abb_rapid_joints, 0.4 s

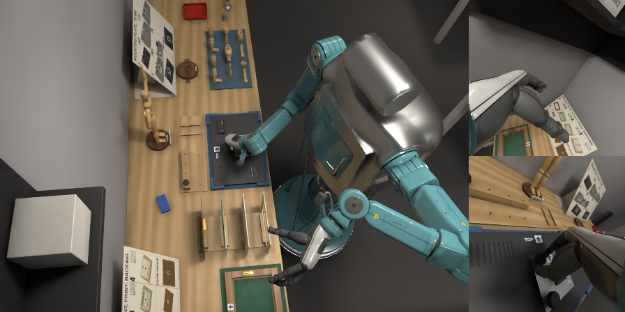R joints 5 9 -26 102 -28 -101 89, 377 -241 52, -1 0 -100, 37 -93 -1, 14, tips 18 27 124, 15 66 125, 6 45 64. L joints -16 120 45 125 65 -72 156, 510 310 608, 79 -37 -49, -37 -92 11, 96, tips 15 12 123, 21 -106 124, 4 -106 125. Torso joints 392. Base. Camera 705 472 1591, -19 -40 -90, -92 38 3
T_ROB_R: MoveAbsJ [5.2,9.2,-26.0,102.1,-28.2,-101.1,88.7], vmax, fine, tool0;
T_ROB_R: g_MoveTo 13.5;
T_ROB_R: Set_thumb [17.9,26.6,123.8];
T_ROB_R: Set_index [15.4,65.6,125.1];
T_ROB_R: Set_middle [6.3,44.7,64.0];
T_ROB_L: MoveAbsJ [-15.9,120.0,45.4,124.8,64.7,-71.7,155.8], vmax, fine, tool0;
T_ROB_L: g_MoveTo 96.0;
T_ROB_L: Set_thumb [15.2,12.0,123.1];
T_ROB_L: Set_index [21.2,-105.6,124.2];
T_ROB_L: Set_middle [4.1,-106.2,125.3];
Set_torso [391.5];
Set_base [0.0,0.0,0.0];

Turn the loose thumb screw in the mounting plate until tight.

T_ROB_R: MoveAbsJ [5.3,9.6,-26.3,102.1,-27.8,-100.3,87.8], vmax, fine, tool0;
T_ROB_R: g_MoveTo 16.7;
T_ROB_R: Set_thumb [15.9,24.6,123.8];
T_ROB_R: Set_index [15.3,69.7,125.2];
T_ROB_R: Set_middle [6.3,43.3,72.5];
Set_base [-0.1,0.0,0.0];
